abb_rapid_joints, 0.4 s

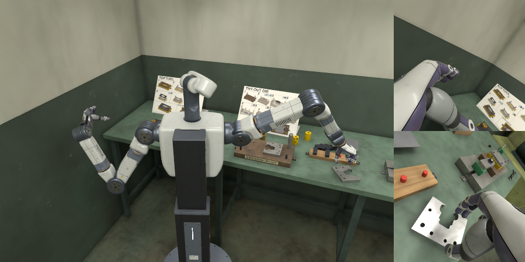R joints 12 124 -74 91 79 -22 88, 204 -802 99, 0 0 -100, 12 -99 0, 60, tips 15 10 125, 24 84 126, 6 84 125, -10 40 66, -21 39 60. L joints -5 29 95 131 90 -88 49, 269 519 355, 84 -49 -23, -54 -79 -28, 96, tips 15 12 123, 21 -106 124, 4 -106 125, -13 -107 122, -28 -104 102. Torso joints 699. Base. Camera -1174 -109 1075, 87 6 -50, 6 -100 -3
T_ROB_R: MoveAbsJ [11.7,123.7,-73.9,91.1,79.5,-22.0,88.1], vmax, fine, tool0;
T_ROB_R: g_MoveTo 59.6;
T_ROB_R: Set_thumb [15.0,9.6,124.7];
T_ROB_R: Set_index [23.8,84.3,125.9];
T_ROB_R: Set_middle [6.5,84.1,125.4];
T_ROB_R: Set_ring [-10.2,40.3,65.9];
T_ROB_R: Set_little [-21.5,39.4,59.7];
T_ROB_L: MoveAbsJ [-5.3,29.3,94.7,130.5,90.0,-87.9,48.8], vmax, fine, tool0;
T_ROB_L: g_MoveTo 96.0;
T_ROB_L: Set_thumb [15.0,12.0,123.1];
T_ROB_L: Set_index [21.1,-105.6,124.2];
T_ROB_L: Set_middle [4.0,-106.2,125.3];
T_ROB_L: Set_ring [-12.6,-106.9,121.5];
T_ROB_L: Set_little [-28.2,-104.4,102.2];
Set_torso [698.9];
Set_base [0.0,0.0,0.0];

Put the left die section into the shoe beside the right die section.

T_ROB_R: MoveAbsJ [12.8,118.1,-75.8,89.4,67.7,-22.1,98.6], vmax, fine, tool0;
T_ROB_R: g_MoveTo 60.0;
T_ROB_R: Set_thumb [15.2,9.3,124.7];
T_ROB_R: Set_index [23.8,84.4,125.9];
T_ROB_R: Set_middle [6.5,83.9,125.5];
T_ROB_R: Set_ring [-10.3,40.3,65.5];
T_ROB_R: Set_little [-21.0,39.5,59.4];
T_ROB_L: MoveAbsJ [-5.3,29.2,94.7,130.5,90.0,-87.9,48.7], vmax, fine, tool0;
Set_base [-0.1,0.1,0.0];
